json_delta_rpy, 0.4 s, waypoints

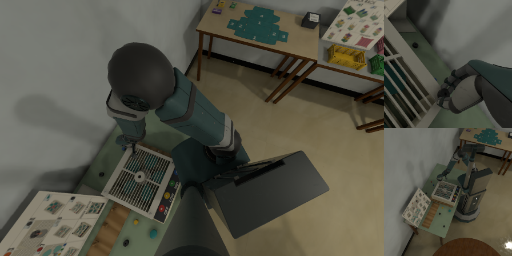R 275 404 879, 0 0 -100, 50 87 0, 16, tips 16 31 124, 23 62 125, 6 63 125. Base. Camera -8 153 1573, 34 -13 -93, -37 -93 0

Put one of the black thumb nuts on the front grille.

{"arm": {"position": {"x": -0.2, "y": 0.2, "z": -0.8}, "rotation": {"roll": 0.1, "pitch": 0.1, "yaw": 0.1}, "grip": 0.00, "thumb": {"thumb_x": 2.6, "thumb_y": 32.4, "thumb_z": -14.0}, "index": {"index_x": -2.0, "index_y": -15.1, "index_z": -5.4}, "middle": {"middle_x": -0.9, "middle_y": -16.6, "middle_z": -8.0}}, "base": {"forward": 0.1, "left": 0.0, "turn_left": 0.0}}
